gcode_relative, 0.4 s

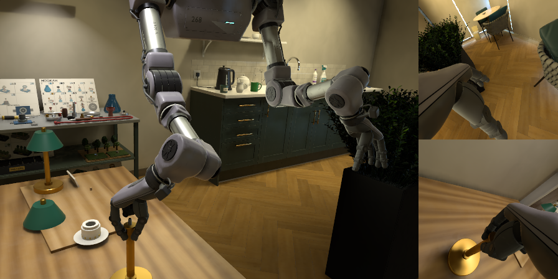R 467 -371 904, -3 -2 -100, -60 -80 3, 7, tips 14 35 124, 21 53 124, 5 59 125, -12 43 56, -28 40 51. L 535 281 1017, 19 -4 -98, 8 -100 5, 96, tips 15 12 123, 26 -105 124, 5 -106 125, -16 -106 122, -40 -102 103. Base. Camera 1093 -501 1303, -86 43 -27, 43 90 5

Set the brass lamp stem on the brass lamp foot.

T1 G91 G1 X-0.8 Y-1.1 Z0.8 A0.0 B0.1 C-17.8 S0.0
